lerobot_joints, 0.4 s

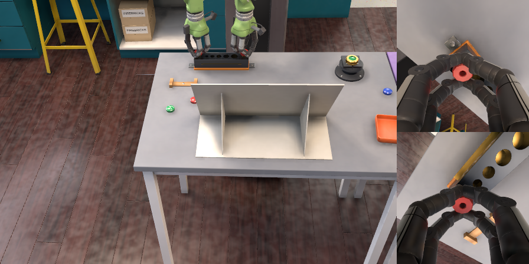R joints -9 -35 68 84 109 160 67, 390 -149 926, 0 0 -100, 62 78 0, 0, tips 19 -4 145, 18 4 145, -18 4 145, -18 -4 145. L joints -32 -41 86 64 126 140 -54, 364 20 926, 0 0 -100, 85 -53 0, 0, tips 20 2 145, 18 -6 146, -18 -3 145, -18 3 145. Torso joints 744. Base. Camera 1777 244 1961, -67 -20 -71, -23 97 -6
{"right_j1.pos": -9.1, "right_j2.pos": -35.0, "right_j3.pos": 68.2, "right_j4.pos": 83.8, "right_j5.pos": 108.9, "right_j6.pos": 160.4, "right_j7.pos": 66.6, "right_grip.pos": 0, "right_thumb_x.pos": 19.0, "right_thumb_y.pos": -4.1, "right_thumb_z.pos": 144.7, "right_index_x.pos": 18.4, "right_index_y.pos": 4.0, "right_index_z.pos": 144.7, "right_middle_x.pos": -18.4, "right_middle_y.pos": 4.4, "right_middle_z.pos": 145.3, "right_ring_x.pos": -18.4, "right_ring_y.pos": -3.7, "right_ring_z.pos": 145.2, "left_j1.pos": -32.0, "left_j2.pos": -41.3, "left_j3.pos": 86.5, "left_j4.pos": 64.1, "left_j5.pos": 125.6, "left_j6.pos": 140.4, "left_j7.pos": -54.4, "left_grip.pos": 0, "left_thumb_x.pos": 19.7, "left_thumb_y.pos": 2.2, "left_thumb_z.pos": 145.2, "left_index_x.pos": 18.4, "left_index_y.pos": -6.1, "left_index_z.pos": 145.5, "left_middle_x.pos": -18.4, "left_middle_y.pos": -3.1, "left_middle_z.pos": 144.7, "left_ring_x.pos": -18.4, "left_ring_y.pos": 3.5, "left_ring_z.pos": 145.1, "t1.pos": 744.2, "forward.pos": 0.0, "left.pos": 0.0, "turn_left.pos": 0.0}

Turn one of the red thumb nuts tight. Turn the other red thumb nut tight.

{"right_j1.pos": -8.9, "right_j2.pos": -33.2, "right_j3.pos": 65.2, "right_j4.pos": 86.4, "right_j5.pos": 104.0, "right_j6.pos": 165.8, "right_j7.pos": 111.3, "right_grip.pos": 0, "right_thumb_x.pos": 18.1, "right_thumb_y.pos": 2.7, "right_thumb_z.pos": 141.3, "right_index_x.pos": 18.4, "right_index_y.pos": -7.3, "right_index_z.pos": 138.9, "right_middle_x.pos": -18.4, "right_middle_y.pos": -8.3, "right_middle_z.pos": 138.8, "right_ring_x.pos": -18.4, "right_ring_y.pos": 9.1, "right_ring_z.pos": 138.7, "left_j1.pos": -32.0, "left_j2.pos": -43.2, "left_j3.pos": 90.2, "left_j4.pos": 61.1, "left_j5.pos": 126.8, "left_j6.pos": 138.7, "left_j7.pos": -103.2, "left_grip.pos": 0, "left_thumb_x.pos": 18.7, "left_thumb_y.pos": -5.4, "left_thumb_z.pos": 141.3, "left_index_x.pos": 18.4, "left_index_y.pos": 8.0, "left_index_z.pos": 139.0, "left_middle_x.pos": -18.4, "left_middle_y.pos": 8.2, "left_middle_z.pos": 138.5, "left_ring_x.pos": -18.4, "left_ring_y.pos": -9.6, "left_ring_z.pos": 138.4, "t1.pos": 742.9, "forward.pos": 0.0, "left.pos": -0.1, "turn_left.pos": 0.0}
